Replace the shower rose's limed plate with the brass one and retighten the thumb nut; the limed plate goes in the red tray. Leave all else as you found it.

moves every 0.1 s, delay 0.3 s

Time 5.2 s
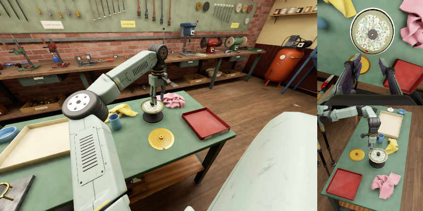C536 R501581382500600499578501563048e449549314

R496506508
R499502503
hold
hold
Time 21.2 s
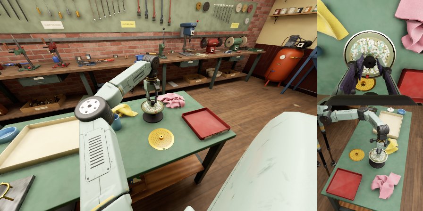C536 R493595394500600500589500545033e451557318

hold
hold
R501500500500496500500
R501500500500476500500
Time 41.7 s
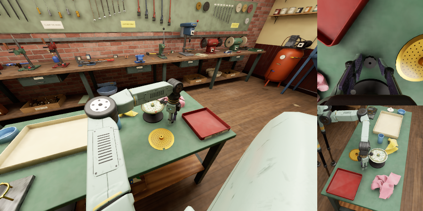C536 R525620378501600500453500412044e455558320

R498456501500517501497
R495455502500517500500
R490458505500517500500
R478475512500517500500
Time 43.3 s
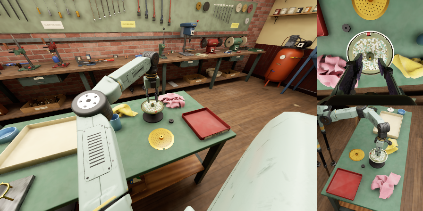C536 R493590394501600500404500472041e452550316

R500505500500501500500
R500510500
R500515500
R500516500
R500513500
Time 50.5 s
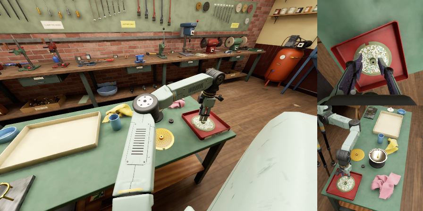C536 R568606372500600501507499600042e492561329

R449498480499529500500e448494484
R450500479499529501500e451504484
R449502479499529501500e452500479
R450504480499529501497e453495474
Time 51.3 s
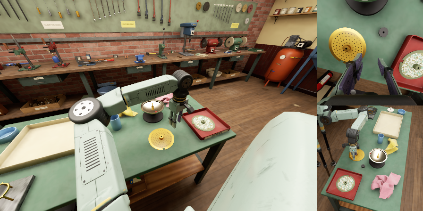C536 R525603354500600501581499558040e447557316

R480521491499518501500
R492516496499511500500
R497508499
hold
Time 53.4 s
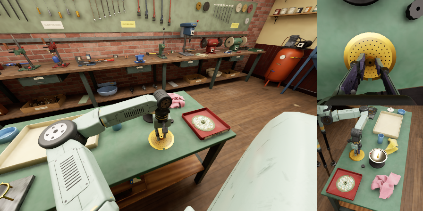C536 R507621345500600501598500518024e428571303

hold
hold
hold
R500492500
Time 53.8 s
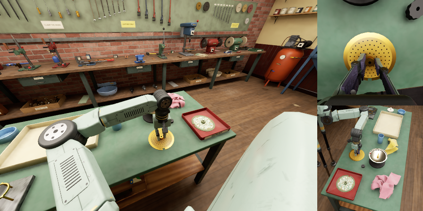C536 R507621345500600501598500518024e428571303

R500482500
R500470502500498500500
R499460505499497500500e506470499
R496454512500497500500e508461497
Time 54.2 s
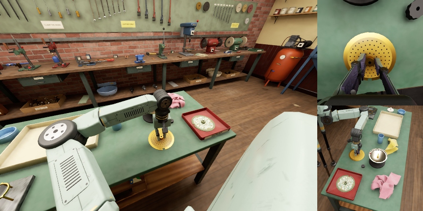C536 R507620345500600500598500518024e428570303

R494454519500497501500e510467499
R492459528500496500500e513478504
R491466537501496500500
R488475542501496500500
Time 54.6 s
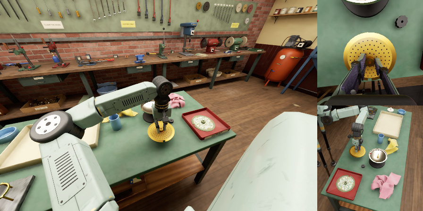C536 R507604348500600500598500522024e430558302

R487483545501497500500
R486490549501497501500
R486497549501496501500
R487501547501496500500
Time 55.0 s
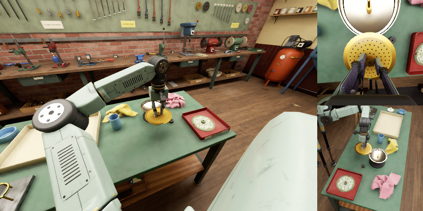C536 R502589363500600499596500527024e436551306

R487503544501497500500
R491506532501498501500
R494507521501498501500
R497505510
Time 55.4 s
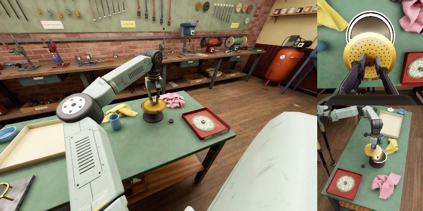C536 R496587384501600499595500532024e446551313

hold
hold
R500499500
hold
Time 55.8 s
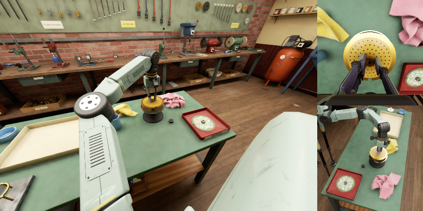C536 R493589394500600499594500535024e452552317

R500502500500499500500
R500505500
R500507500
R500506499
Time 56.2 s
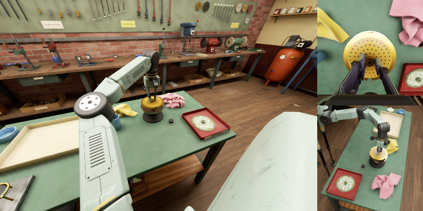C536 R493590394500600500594500535024e452553317

R500503499
hold
hold
hold
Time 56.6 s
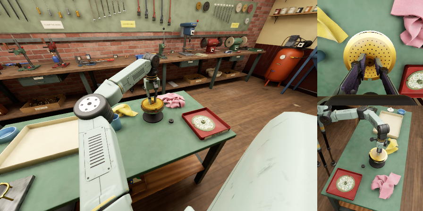C536 R493593394500600500593500535024e451554317

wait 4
R500503499
R500507499
R500509500
R500509500
R500507500
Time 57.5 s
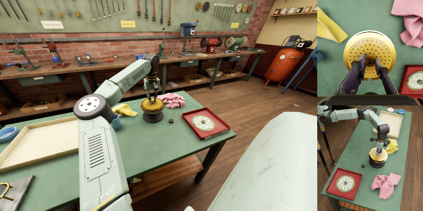C536 R493594394500600500593500535024e451555317

R500504500
R500501500
hold
hold
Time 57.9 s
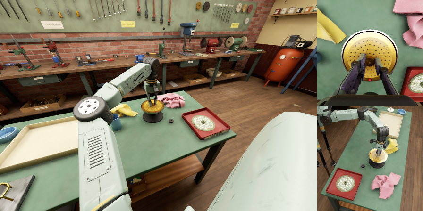C536 R493598394500600500593500536024e450557317

R500502499500500500518
hold
hold
hold
hold
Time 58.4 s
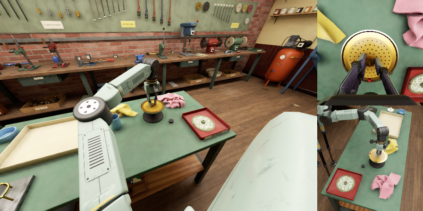C536 R493599394500600500593500536024e449557317

hold
R500495501
R500486500
R503479499500494500500
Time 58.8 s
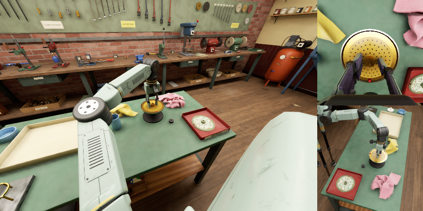C536 R493599394500600500593500536042e449557317

R506475497500482500500
R513477493500472500500
R520484489500465501500
R525490487500460501500
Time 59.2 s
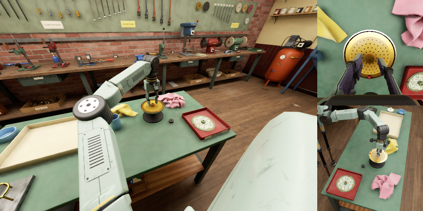C536 R494594394500600500592500539042e451555317

R526494487500460500500
R527496486500460499500
R528497485500459499500
R528498486500459500500
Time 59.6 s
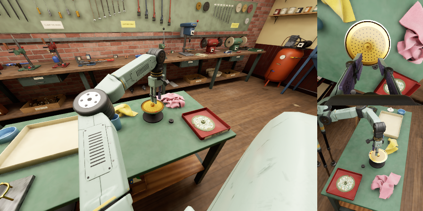C536 R502586390499600500561500579042e454549317

R528500486499459500500
R525507487499459499503
R519516490500459500500
R512524493500459500500
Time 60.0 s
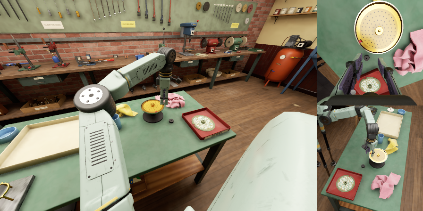C536 R514585383500600501506499600042e457545316

R508529496500459500500
R504530498500460499500e494515504
R503531498500460499500e494517505
R502530499500461500500e496511503
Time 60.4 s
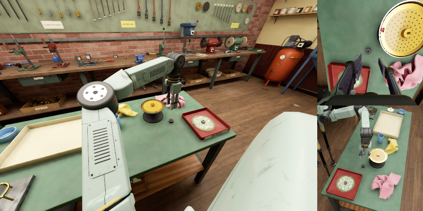C536 R523591379499600500446500584045e459543317

R502528499500462500500
R501523500500469500500
R500517500500477500500
R500510500500486500500
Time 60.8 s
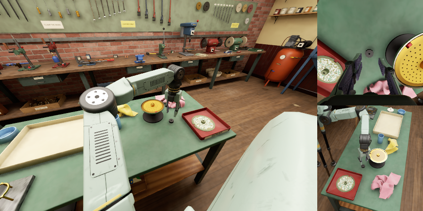C536 R524605378500600500408500538045e457549318

R500504500501494500500
hold
R499500500500500500500
hold
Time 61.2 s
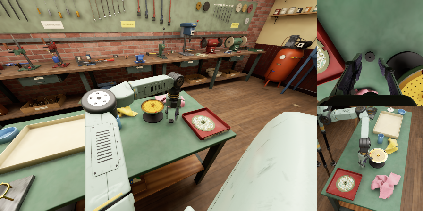C536 R524613378500600499400500502045e457550319

R500503500500501500497
R501507500500503500500
R501512500500505500500
R501514500500506500500
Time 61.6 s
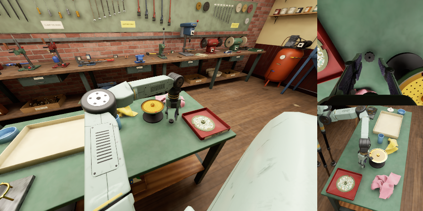C536 R524613378500600500400500501045e456550318

R500514500500505500500
R500512500
R500507500500501500500
R500503500
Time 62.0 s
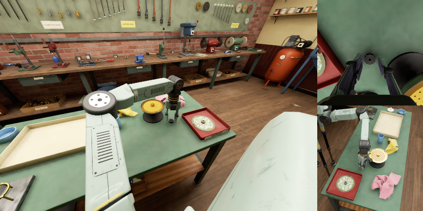C536 R524618378500600500400500507042e456553319

hold
hold
R500500500500500500477
hold
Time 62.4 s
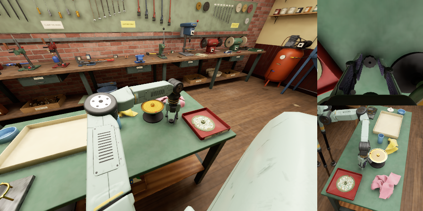C536 R525621378500600500401500510042e456554320

hold
hold
hold
hold
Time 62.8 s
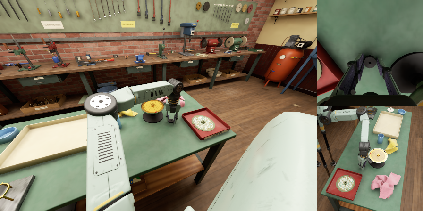C536 R524621378500600500401500510033e456554320

hold
hold
hold
hold
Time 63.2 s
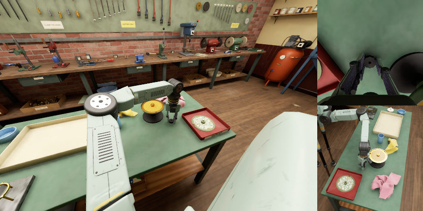C536 R524621378500600500401500510029e456554320

R500492500500497500500
R500484500500493500500
R500475500500482500500
R500469500500470500500e502488496
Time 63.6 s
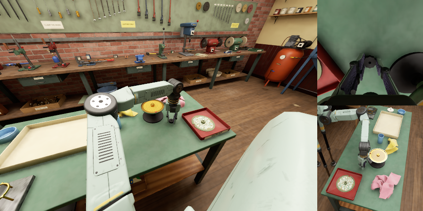C536 R524621378500600500400500510029e456554320

R499463500500462500500e502490497
R498462500500460500500e502488496
R498460501500458500500e504489497
R496462502499457500500e506487497
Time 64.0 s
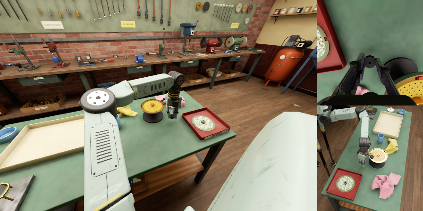C536 R524609378500600500403500476029e457549318

R489468506499457500500e504484494
R481475510500457500500e499490495
R473487514500458500500e494502498
R467497517500458500500e491503497
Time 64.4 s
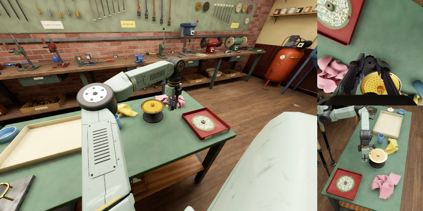C536 R523592379500600500437500423029e458544317

R463502519500457501500
R464502518500458501500
R467502517500460500500
R469504516501463500500
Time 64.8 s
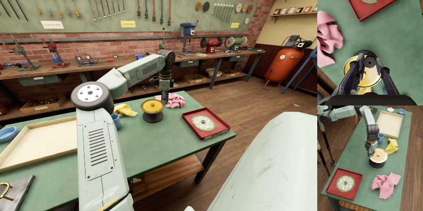C536 R510588385500600500496500400029e456543315

R476506512501471500500
R485506507500480501500
R493504504500490501500
R498501501500497500500
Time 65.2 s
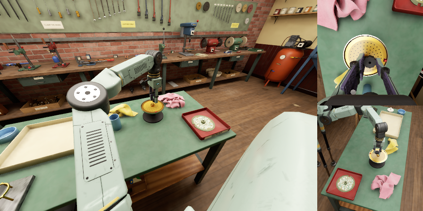C536 R496589392501600500552500414029e454542314

hold
hold
R501502500
R501505500
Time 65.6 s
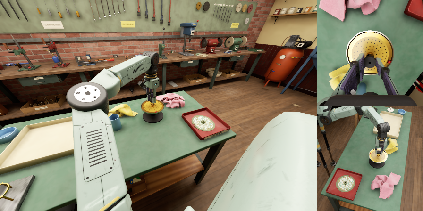C536 R493590394500600500563500422029e453542314

R500507500
R500506500
R500505500
R500505500
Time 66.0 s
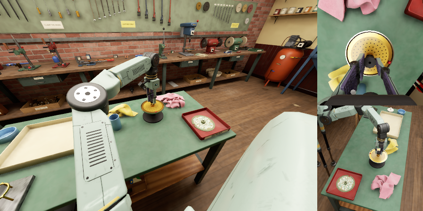C536 R493592394500600500563500422029e453543314

hold
R500501500
hold
hold
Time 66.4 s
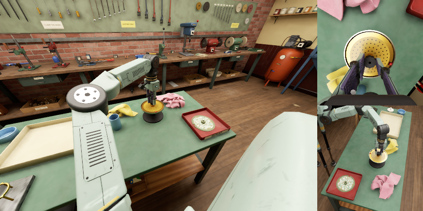C536 R493594394500600500563500422029e453544314

R500501500500523500500
R500501500500546500500
R500501500500555500500
R499501500500555500500
R499501500500556500500
R500501500500556500500
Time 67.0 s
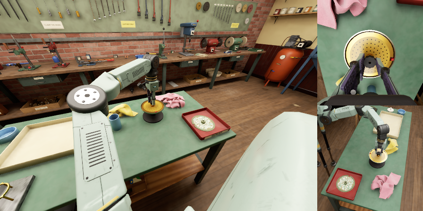C536 R493594394500600500533500406029e452545314

R500501500500556500500
R500501500500555500500
R500501500500556500500
R500501500500556500500
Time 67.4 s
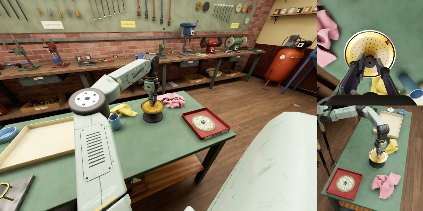C536 R493594394500600500453500412029e451548315

R500501501500554500500
R500501501500555500500
R500501501500555500500
R500501500500555500500
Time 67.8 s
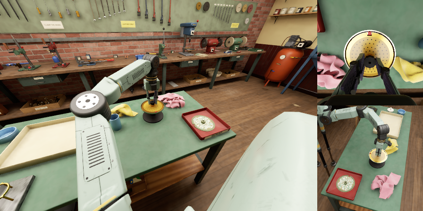C536 R493594394500600500403500476029e451551316

R500501500500555500500
R500501500499554500500
R501501500499555500500
R501501500500554500500
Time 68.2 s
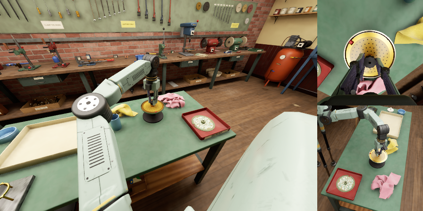C536 R493594394500600500417500556029e451553317

R501501500500555500500
R501501500500555500500
R501501500500555500500
R501501500500554500500
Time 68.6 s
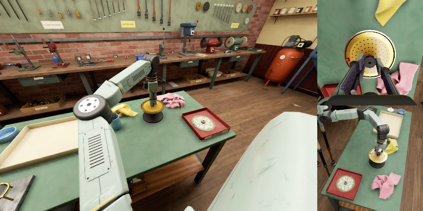C536 R493594394500600500485500599029e451555317

R500501500500555500500e500496499
R500501500500556500500
R500501499500556500500
R500501499500555500500
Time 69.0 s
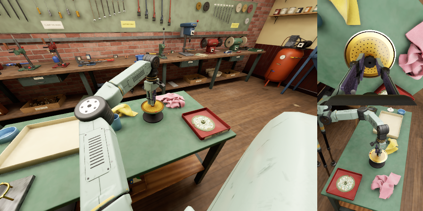C536 R493594394500600500563500578029e451557318

R500501499500554500500
R500501500500551500500
R500501500500533500500
hold
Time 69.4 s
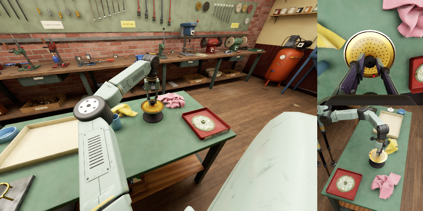C536 R493594394500600500600500505029e450556317

hold
R500501500500500500500
hold
R500501500500500500510
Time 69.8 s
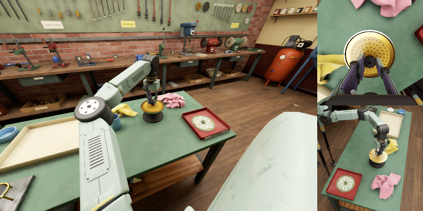C536 R493594394500600500590500457029e450557318

R500501500500499500509
hold
R500500500
R500500500500496500500
R500500500500477500500
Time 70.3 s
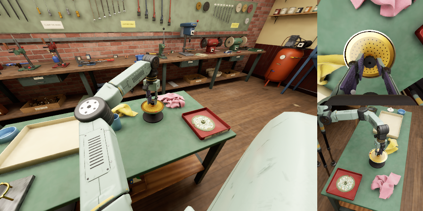C536 R493594394500600500590500457037e450557318

R500500500500456500500
R500500501500446500500
R500499501500445500500
R500499501500445500500
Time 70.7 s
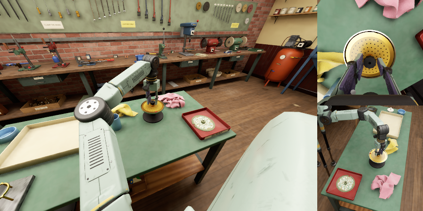C536 R493595394500600500596500471038e450557318

R500500500500445500500
R500500500500446500500
R500500500500444500500
R500500500500445500500
